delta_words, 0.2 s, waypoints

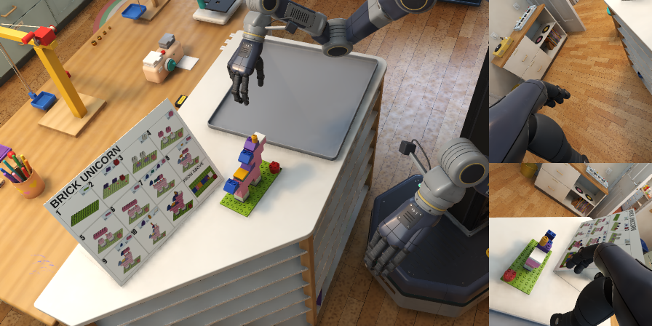R -103 905 976, -1 100 -10, -55 -9 -83, 70, tips 15 4 125, 24 89 126, 6 89 125, -10 40 66, -21 39 59. L 181 903 475, 0 100 0, 87 0 50, 96, tips 15 12 123, 21 -106 124, 4 -106 125, -13 -107 122, -28 -104 102. Base. Camera 1139, -11 78 62, 99 14 0

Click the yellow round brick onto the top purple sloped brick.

R right 1 away 30 tipaway 0t500500500i500500500m500500500r500500500l500500501 L right 0 B500500500
